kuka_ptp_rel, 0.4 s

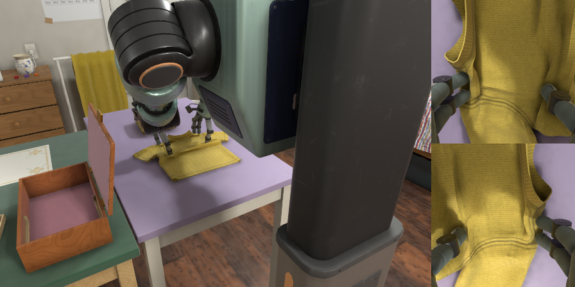R joints 50 -10 35 2 -79 7, 659 -91 21, 7 17 -98, 100 0 8, 82, tips 0 -52 145, 12 46 147, -12 47 147. L joints 46 -12 41 3 -82 7, 645 70 21, 7 -21 -97, -100 0 -7, 84, tips 0 54 145, 12 -48 147, -12 -48 147. Torso joints 721. Base. Camera -369 362 563, 79 -40 -46, -46 -89 -3

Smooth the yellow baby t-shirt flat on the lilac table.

R: PTP_REL {A1 -0.03, A2 -0.01, A3 0.11, A4 0.03, A5 -0.46, A6 0.07}
R: GRIP(94.3)
R: SET_thumb({thumb_x 0.0, thumb_y -4.4, thumb_z 0.1})
R: SET_index({index_x 0.0, index_y 5.0, index_z 0.1})
R: SET_middle({middle_x 0.0, middle_y 4.2, middle_z 0.1})
L: PTP_REL {A1 -0.26, A2 -0.02, A3 0.42, A4 -0.01, A5 -0.45, A6 0.05}
L: GRIP(95.5)
L: SET_thumb({thumb_x 0.0, thumb_y 3.9, thumb_z 0.1})
L: SET_index({index_x 0.0, index_y -4.2, index_z 0.1})
L: SET_middle({middle_x 0.0, middle_y -4.4, middle_z 0.1})
